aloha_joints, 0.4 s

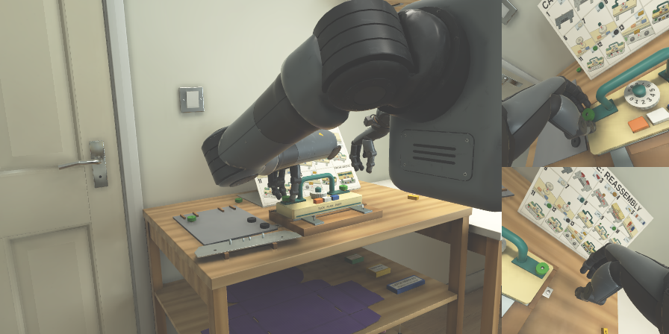R joints 28 60 -29 104 43 -68 41, 636 -322 122, -1 -1 -100, 100 -6 -1, 28, tips 16 24 124, 26 69 125, 6 69 124, -13 40 67. L joints 58 23 -66 86 25 -81 80, 636 -32 79, 0 0 -100, -99 -12 0, 29, tips 16 -22 124, 25 -68 124, 6 -67 125, -13 -40 67. Torso joints 677. Base. Camera -252 546 356, 87 -46 -18, -47 -88 -4
[1.009, 0.401, -1.153, 1.506, 0.436, -1.416, 1.391, 0.30, 0.016, -0.022, 0.124, 0.025, -0.068, 0.124, 0.006, -0.067, 0.125, -0.013, -0.040, 0.067, 0.488, 1.045, -0.500, 1.810, 0.743, -1.188, 0.712, 0.30, 0.016, 0.024, 0.124, 0.026, 0.069, 0.125, 0.006, 0.069, 0.124, -0.013, 0.040, 0.067, 0.677, 0.000, 0.000, 0.000]

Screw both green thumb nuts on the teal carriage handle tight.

[1.054, 0.159, -1.097, 1.229, 0.367, -1.756, 1.827, 0.17, 0.017, -0.031, 0.124, 0.025, -0.063, 0.124, 0.006, -0.062, 0.125, -0.013, -0.041, 0.067, 0.488, 1.043, -0.502, 1.811, 0.740, -1.188, 0.714, 0.30, 0.017, 0.024, 0.124, 0.025, 0.070, 0.125, 0.006, 0.069, 0.124, -0.013, 0.040, 0.067, 0.678, 0.000, 0.000, 0.000]
